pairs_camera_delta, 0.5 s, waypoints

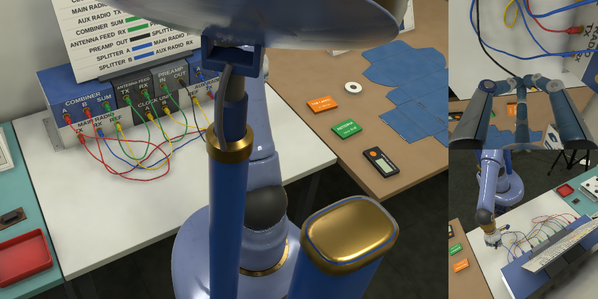R 84 -181 1394, 0 59 80, 8 -80 59, 5, tips 0 -10 144, 10 2 145, -10 2 145. Base. Camera 1024, 2 -68 -73

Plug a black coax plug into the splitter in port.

position x=-36 y=-53 z=+26 rotation rx=-1.1 ry=-14.6 rz=-15.4 grip=-5 thumb thumb_x=+0 thumb_y=+5 thumb_z=-3 index index_x=-14 index_y=-5 index_z=-8 middle middle_x=+14 middle_y=-5 middle_z=-8 | base forward=+0 left=+0 turn_left=+0.0
